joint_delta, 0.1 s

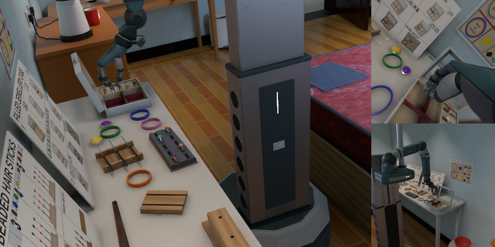R joints -90 67 108 -35 0, 44 514 107, 0 4 -100, 0 100 4, 7, tips 15 36 124, 24 57 125, 6 59 125. Torso joints 881. Base. Camera -1288 610 615, 86 -21 -47, -31 -94 -14

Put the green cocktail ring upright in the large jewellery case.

R499500500500500497t500502499i500499500m500499500 B554500500
